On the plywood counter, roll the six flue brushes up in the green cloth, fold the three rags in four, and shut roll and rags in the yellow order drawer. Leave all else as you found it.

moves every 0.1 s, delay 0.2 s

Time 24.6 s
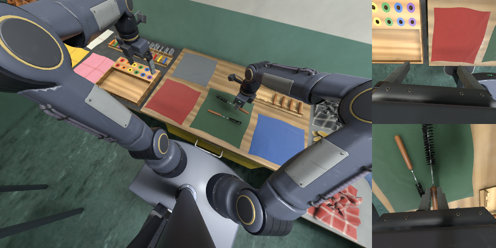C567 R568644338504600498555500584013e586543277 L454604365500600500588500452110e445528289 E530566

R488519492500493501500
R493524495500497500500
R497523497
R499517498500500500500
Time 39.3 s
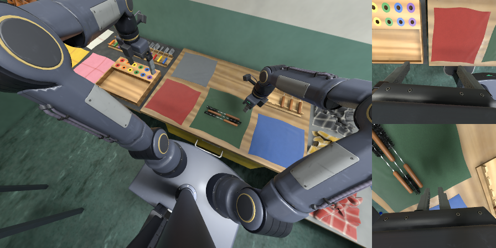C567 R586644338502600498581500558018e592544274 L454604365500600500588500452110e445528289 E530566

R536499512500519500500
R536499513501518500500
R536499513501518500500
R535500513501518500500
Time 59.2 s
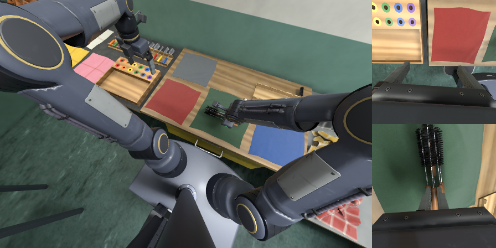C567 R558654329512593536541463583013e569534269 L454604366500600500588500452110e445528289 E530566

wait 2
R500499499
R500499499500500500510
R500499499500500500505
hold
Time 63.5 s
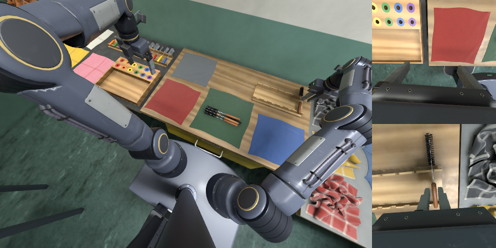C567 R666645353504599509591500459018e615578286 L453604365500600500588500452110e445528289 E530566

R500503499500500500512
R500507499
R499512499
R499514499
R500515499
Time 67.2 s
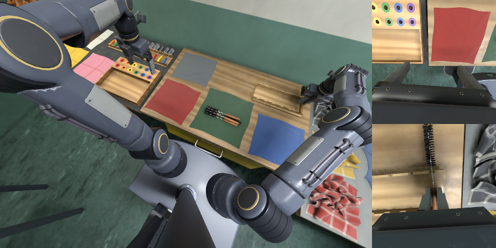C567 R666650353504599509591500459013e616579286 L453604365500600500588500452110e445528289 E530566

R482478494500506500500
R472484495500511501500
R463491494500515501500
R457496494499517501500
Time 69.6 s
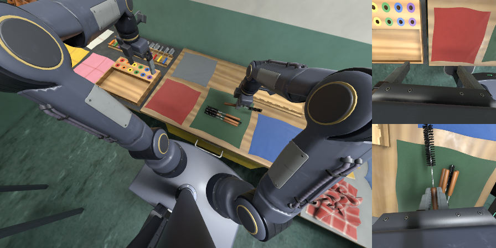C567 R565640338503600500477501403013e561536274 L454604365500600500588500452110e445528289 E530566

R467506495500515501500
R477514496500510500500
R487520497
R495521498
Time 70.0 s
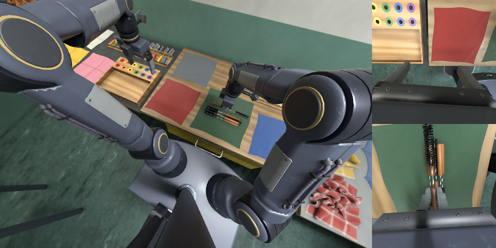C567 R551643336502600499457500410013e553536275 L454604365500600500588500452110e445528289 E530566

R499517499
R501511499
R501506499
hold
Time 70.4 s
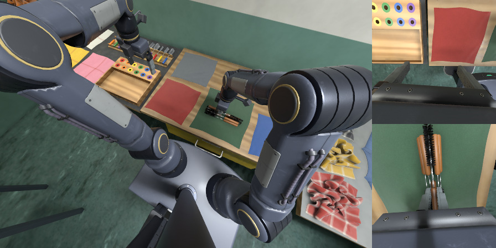C567 R549650336502600499457500410013e551539278 L454604365500600500588500452110e445528289 E530566

hold
hold
R500499499500500500510
R500499499500500500506
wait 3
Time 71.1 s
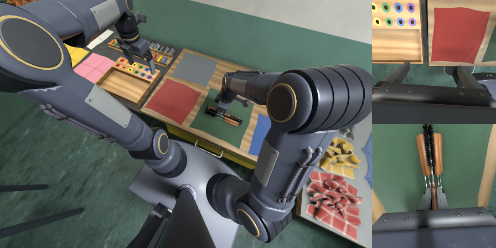C567 R549651336502600499457500410015e551539279 L454604365500600500588500452110e445528289 E530566

hold
hold
hold
hold
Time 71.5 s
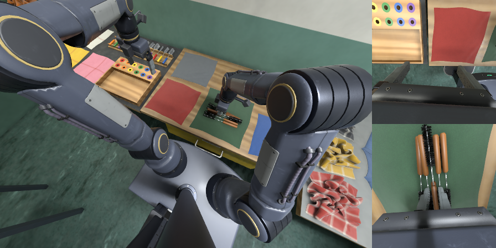C567 R549651336502600499457500410019e551539279 L454604365500600500588500452110e445528289 E530566

hold
hold
hold
hold
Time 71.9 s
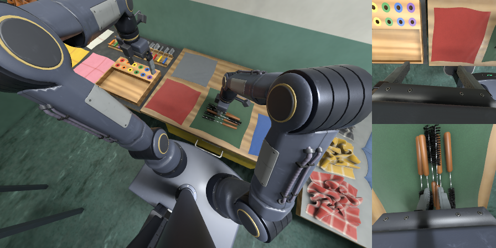C567 R549651336502600499457500410019e551539279 L454604365500600500588500452110e445528289 E530566

hold
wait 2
R501498498500500500511 L504501495500499500460
R501497498 L509504491500497500460
R500495499 L515507485500496500460
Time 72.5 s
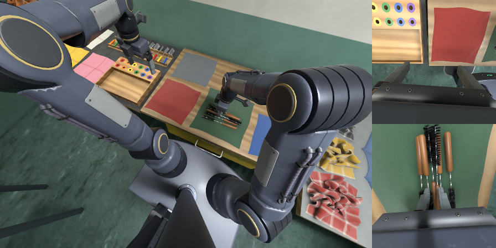C567 R549651336502600499457500410019e551539279 L454604365500600500588500452110e445528289 E530566

R500494499 L519509481500494500500
R500492499 L526513475500492500500
R501490499 L530515471500491500460
R501489499 L533517468500490500460
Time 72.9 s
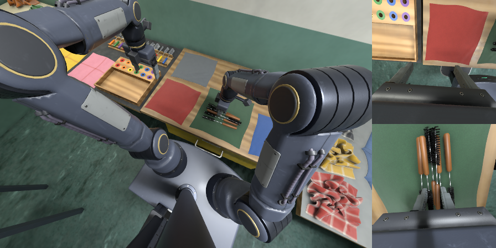C567 R549649336502600499457500410030e551538278 L462608358500600500592500460080e444528284 E530566

R501489498 L534517468500490500464
R500491497 L534517468500490500500
R501492496 L534517468500490500500
R503492494501498500500 L533518470500490499500
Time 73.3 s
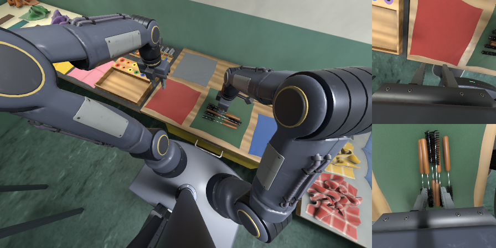C567 R549645336502600499457500410030e552537275 L476616345499600500596501473030e443529280 E530566

R504493490501496501500 L532519472500489499500
R508495481500490501500 L527518477500489500500
R513497472500485500500 L523517482500488500500
R516500466500482500500 L522517484500488499500
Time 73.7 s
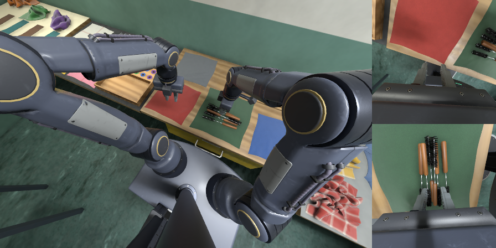C567 R551642332501600500463500407030e555534271 L489624334499600500599501488030e443529283 E530566

R517502463500481500500 L522517484500488499500
R517502463500481500500 L521517486500488500500
R516502463500481500500 L521518486500488500500
R516502463500481501500 L521518486500488500500
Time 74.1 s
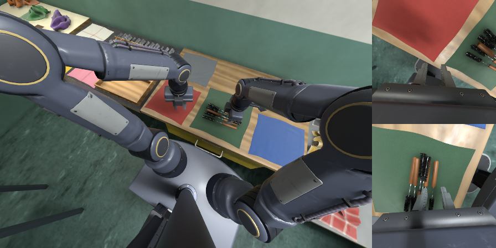C567 R558643317501600500490500401030e563529261 L498632329500600500600500506030e445529292 E530566

R517503463499481501500 L522518486501488499500
R516503464499482500500 L521518486501488499500
R515504466500482500500 L519518487500488500500
R513510471500485500500 L516521489500490500500
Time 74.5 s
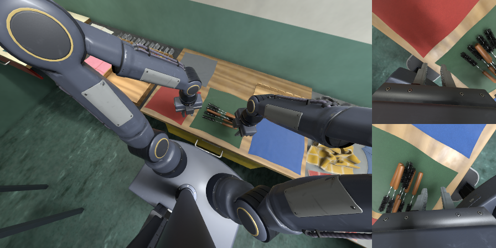C567 R565644303500600500517500401030e571527251 L507640323500600500597500523030e451530305 E530566

R510516478500490500500 L512524492500493500500
R505521487500495500500 L507526495
R501522495 L502524498
R500518498 L500519499
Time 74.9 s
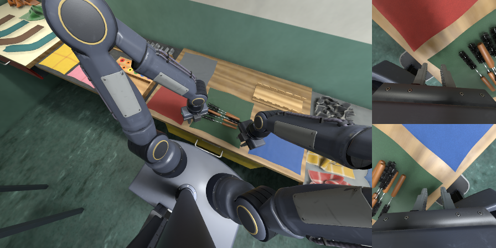C567 R569650293500600500533501406030e575527249 L513650320499600500594501533030e460533317 E530566

R500512499 L500512499
L499505498
hold
hold
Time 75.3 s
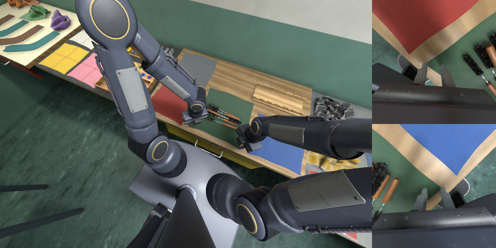C567 R570656293500600500533500406030e574529255 L513656320499600500594501533030e465535321 E530566

hold
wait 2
R499500500
hold
hold
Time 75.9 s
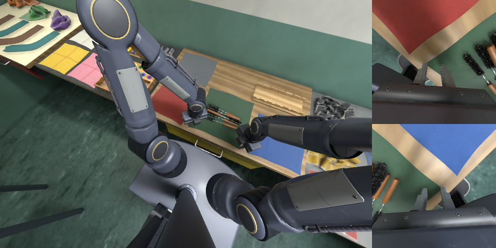C567 R570656293500600500533500406030e574529255 L513656320499600500594500533030e465535321 E530566

hold
R500502499 L500502499
R500505499 L500504499
R500507499 L499506500
R499507499 L499507500
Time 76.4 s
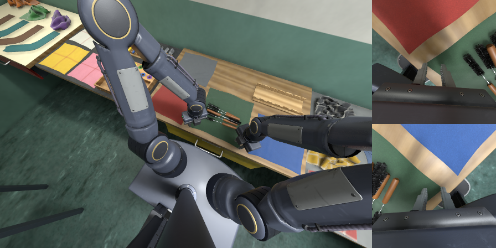C567 R569657293500600500533500406030e573529257 L513656320499600500594501533030e466535322 E530566

R499505499 L499506499
R500503500 L500504499
R500502500
L500500499
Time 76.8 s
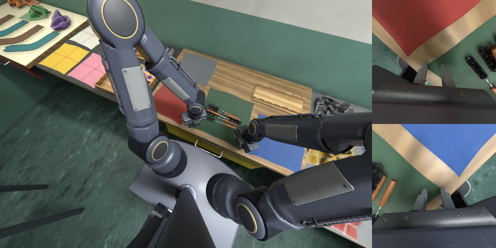C567 R569659293500600500533500406030e573530259 L512659320499600500594501533030e468536324 E530566

hold
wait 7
R500502499 L499500498
R500503499 L499501498
L500501499
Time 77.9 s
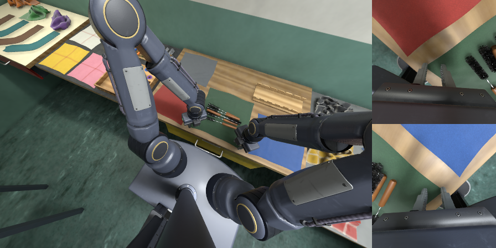C567 R569659293500600500533500406030e573530260 L512659320499600500594500533030e468536324 E530566

hold
hold
hold
hold
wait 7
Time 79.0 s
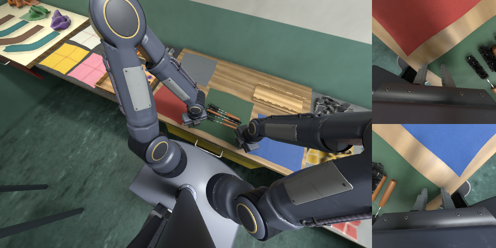C567 R569659294500600500533500406030e573530260 L513659320500600500594500533030e468536324 E530566

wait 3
R500504500500499500497 L500501499500499500497
R499503501 L501501500
R499503502500500500500 L502501500500500500500
R499503503 L504501501500500500508
R499503504 L504501501500500500497
R498503504 L504500501
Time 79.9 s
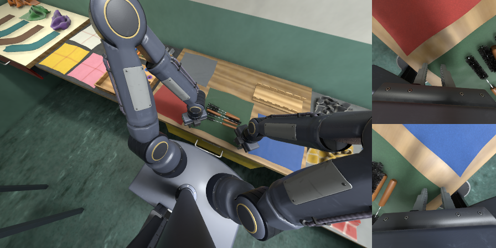C567 R569659294500600500533500406030e573530260 L513659320500600500594500534027e469536325 E530566

R498502503500500500497 L504500501
R499502504 L504500501500500500508
R499502503500500500497 L503500500500500500497
R499502502 L502500500e500502504
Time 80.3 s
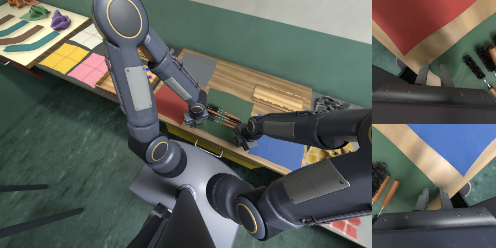C567 R569659296500600500533500406025e572531261 L515659321500600500594500534024e470537325 E530566

R499502500500500500497
hold
R500502499500500500497 L500500499500500500497
hold
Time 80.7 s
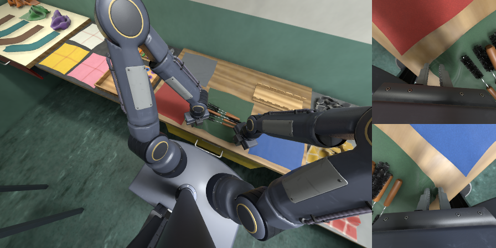C567 R568659297500600500533500406019e572531262 L515659321500600500594500534021e470537326 E530566

R500502499500500500497 L500500499500500500497
hold
R500502498500500500497 L500500499500500500497
hold
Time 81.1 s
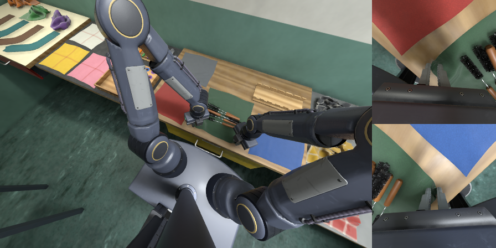C567 R568659297500600500533500406013e572531262 L516659321500600500594500534015e470537326 E530566

R500502498500500500497 L500500499500501500497
hold
R500502498500500500497 L499500499501500500497
hold
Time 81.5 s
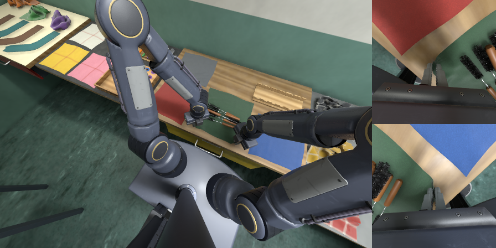C567 R568659297500600500533500406005e572531262 L516659321500600500594500533009e470538326 E530566

L500500499500500500497
hold
hold
R500502498500500500508 L500500499500500500508
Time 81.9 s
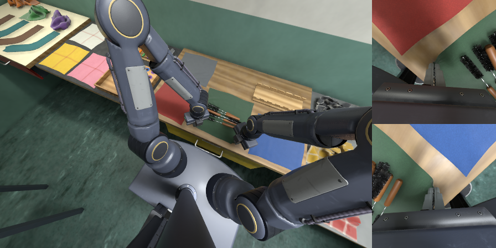C567 R568659297500600500533500406002e572531262 L516659321500600500594500533002e470537326 E530566

hold
hold
hold
hold
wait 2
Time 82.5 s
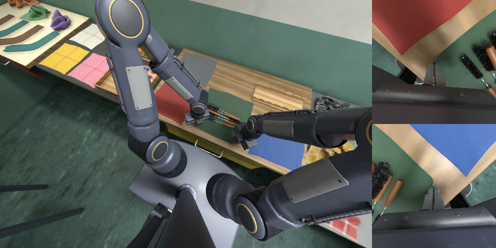C567 R568659297500600500533501406002e572531261 L516659321500600500594500533002e470537326 E530566

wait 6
R500499499500500499504 L500497500500500500504
R501496500 L500494501
R501492501 L501491503
R502488501 L501488503
R503485503 L502485505
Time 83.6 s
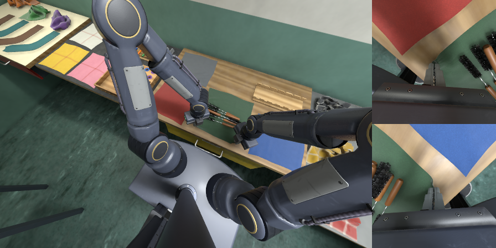C567 R569658297500600500533500406002e572530260 L516657321500600500594500533002e468537325 E530566

R504484506 L503484507
R505485509 L505485510
R505487510 L505487511
R506488512 L506488512
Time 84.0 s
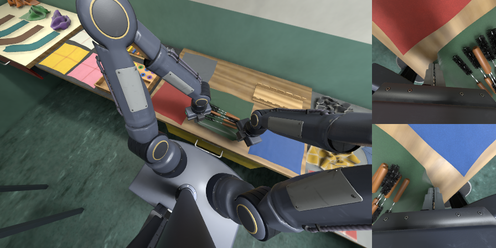C567 R570652300500600500533500406002e574529255 L517651325500600500594500533002e464535322 E530566

R507488513 L506488513
R507490513 L507490514
R507491514 L507491514
R508493515 L508493515
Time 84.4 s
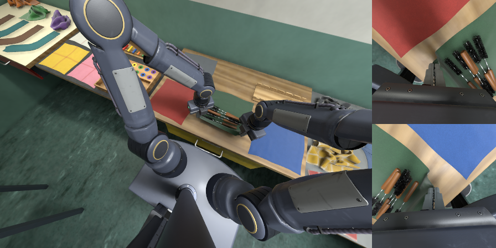C567 R573647305500600500533500406002e575529254 L520646330500600500594500533002e463535321 E530566

R508495515 L508495515
R508497516 L508497516
R508498516 L508498516
R508499517 L508499517
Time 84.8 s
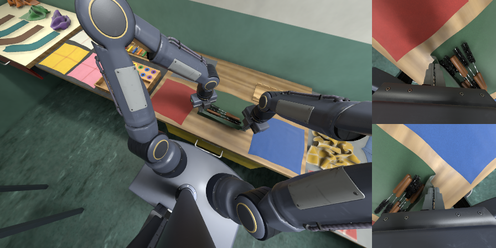C567 R576645312500600500533500406002e575530257 L523644337500600500594500533002e464536324 E530566

R509500516500500500500 L507500517
R509501516 L507501516
R508501516 L508501516e505508512
R508501516 L509501516e505509512
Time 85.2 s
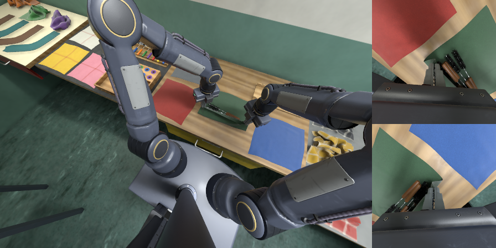C567 R580645319500600500533500406002e576532262 L526644344500600500594500533002e466539327 E530566

R508501516 L508501516e506508511
R507501514 L507501514
R506501512 L505500512
R505500508 L504500508
